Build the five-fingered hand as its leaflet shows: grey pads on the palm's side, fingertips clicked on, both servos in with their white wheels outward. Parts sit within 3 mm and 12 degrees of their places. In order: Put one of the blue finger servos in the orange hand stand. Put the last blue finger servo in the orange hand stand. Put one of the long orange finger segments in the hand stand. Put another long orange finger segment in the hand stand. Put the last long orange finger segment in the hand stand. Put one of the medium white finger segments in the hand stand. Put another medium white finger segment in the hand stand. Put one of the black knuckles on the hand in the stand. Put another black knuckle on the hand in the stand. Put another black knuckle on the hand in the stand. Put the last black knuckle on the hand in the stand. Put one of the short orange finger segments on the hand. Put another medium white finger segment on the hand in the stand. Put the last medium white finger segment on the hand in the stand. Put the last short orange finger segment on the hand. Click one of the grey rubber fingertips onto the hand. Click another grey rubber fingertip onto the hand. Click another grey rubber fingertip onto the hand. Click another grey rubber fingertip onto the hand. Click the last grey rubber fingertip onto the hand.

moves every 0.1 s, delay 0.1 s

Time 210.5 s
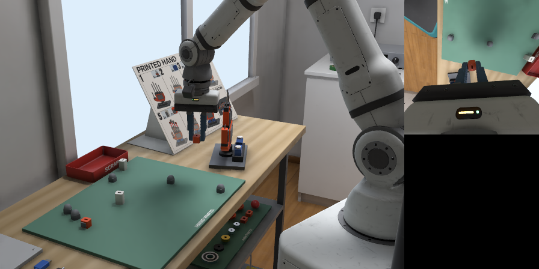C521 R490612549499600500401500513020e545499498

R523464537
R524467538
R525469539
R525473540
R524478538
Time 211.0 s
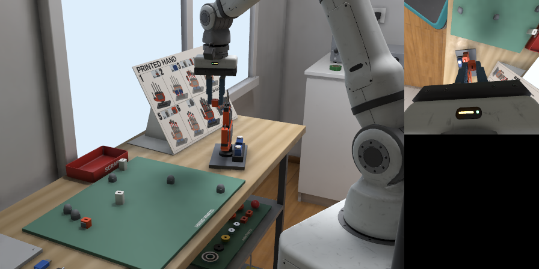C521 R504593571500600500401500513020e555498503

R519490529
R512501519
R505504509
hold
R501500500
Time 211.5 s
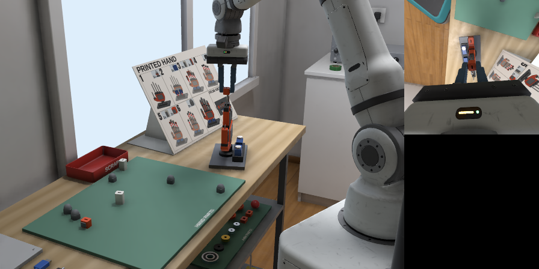C521 R510591581500600500401500513020e556500507

hold
hold
R500503499
R500506499
R500506500
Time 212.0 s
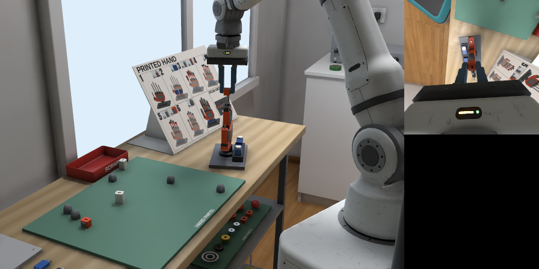C521 R510592581500600500401500513020e556500507

R500506500
R500506499
R500505500
R500503500
hold
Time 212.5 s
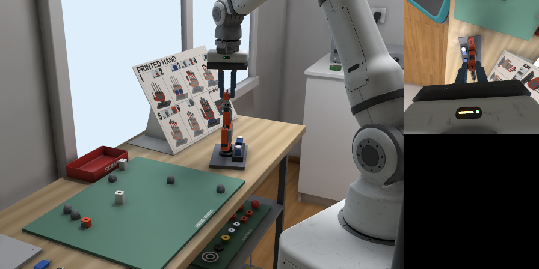C521 R510595581500600500401500513020e555500508

hold
hold
R500509500
R500517500
R500516500
R500508500
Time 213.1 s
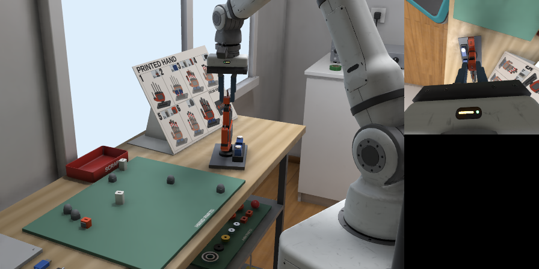C521 R510600581500600500401500513020e555501510

hold
hold
R501501500500500500514
R501501500500500500509
hold
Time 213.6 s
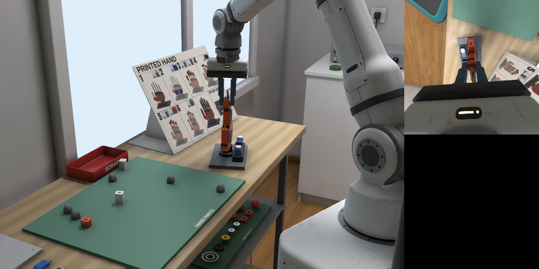C521 R510600581500600500401500513022e555501510

R500501500
hold
hold
R500487500
R498476498500499500506
R486476486500497500500
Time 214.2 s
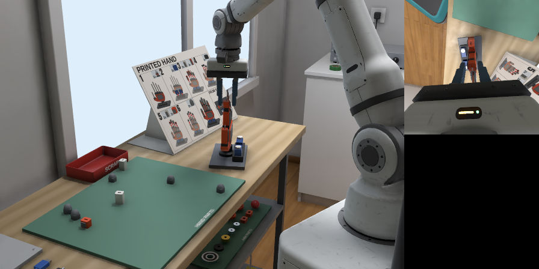C521 R510597581500600500401500513029e555500508

R472485474500494500500
R463497467500487499500
R462506465500480500500
R463512465499475500500
R463515465499472500500
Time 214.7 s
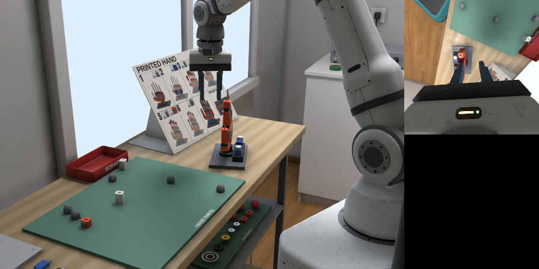C521 R494594566500600500401500489035e549499501

R463517466500471500500
R464518466500472501500
R465520466499472501500
R464521467499472501500
R464522467500472500500
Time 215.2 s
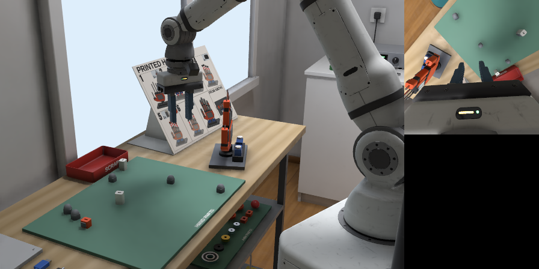C521 R475604547500600500420500440035e538502497

R465522468500472500500
R466523468499471500500
R466524469499471501500
R466526468500472501500
R467527469500474501500
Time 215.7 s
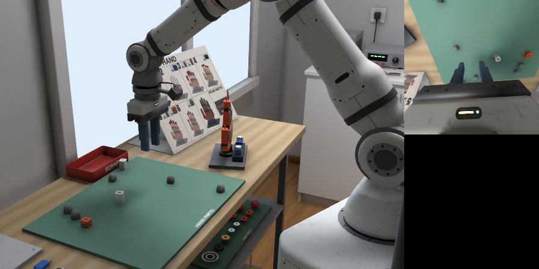C521 R456617529501600500462500408035e524510493

R469528471500480500500
R473528475500486500500
R481525482500493501500
R489519489
R496510495
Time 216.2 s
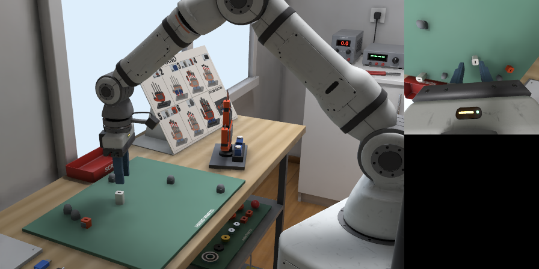C521 R442631516500600500489500401035e513519490

hold
hold
hold
R499506500
R498512500
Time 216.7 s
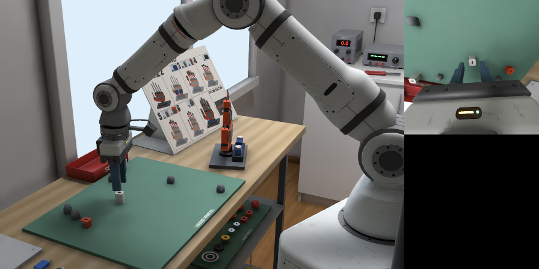C521 R442633516500600500488500401035e512520490

R498515500499499500500
R499514500
R500510501500500500500
R501506500
hold
